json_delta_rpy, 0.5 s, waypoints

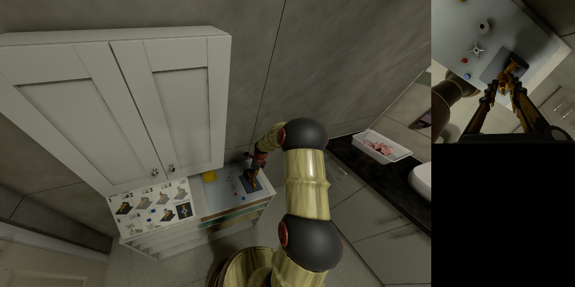R 602 -77 118, -1 0 -100, 83 -56 0, 26. Camera 61 190 964, 71 -1 -70, -2 -100 0

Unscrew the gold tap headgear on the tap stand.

{"arm": {"position": {"x": 0.6, "y": 0.2, "z": 0.5}, "rotation": {"roll": 0.4, "pitch": -0.4, "yaw": 61.7}, "grip": 0.00}}
